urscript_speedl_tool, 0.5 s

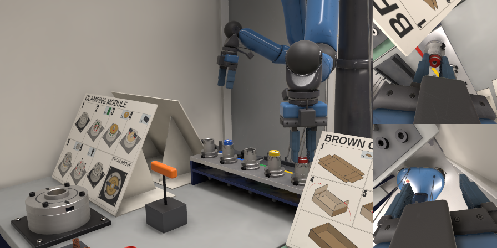R 153 193 1678, -18 98 -4, -24 -1 97, 94. L 252 275 887, 0 100 0, -100 0 5, 24. Base. Camera 427, -1 21 98, 100 5 0

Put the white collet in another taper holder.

speedl(in_tool([0.000, 0.000, 0.000, 0.00, 0.00, 0.00]), a=5) # right
rq_move(0) # right
speedl(in_tool([0.000, 0.000, 0.002, 0.00, 0.00, 0.00]), a=5) # left
rq_move(161) # left
set_base([0.000, 0.000, 0.000])
